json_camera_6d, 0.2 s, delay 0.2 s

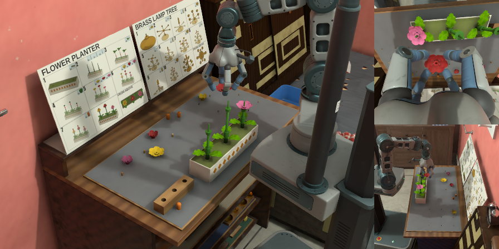R 126 -133 1676, -2 82 57, -100 4 -8, 51, tips 0 -36 157, 35 0 157, 0 35 157, -37 0 157. Camera 1089, 1 -82 -57
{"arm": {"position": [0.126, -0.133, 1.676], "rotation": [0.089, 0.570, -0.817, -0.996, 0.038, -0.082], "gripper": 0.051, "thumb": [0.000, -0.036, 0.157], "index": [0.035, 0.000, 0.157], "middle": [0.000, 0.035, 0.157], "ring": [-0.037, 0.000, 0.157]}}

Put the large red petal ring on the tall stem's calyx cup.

{"arm": {"position": [0.135, -0.120, 1.603], "rotation": [0.144, 0.564, -0.813, -0.990, 0.078, -0.122], "gripper": 0.037, "thumb": [0.000, -0.033, 0.156], "index": [0.030, 0.000, 0.155], "middle": [0.000, 0.029, 0.155], "ring": [-0.031, 0.000, 0.156]}}
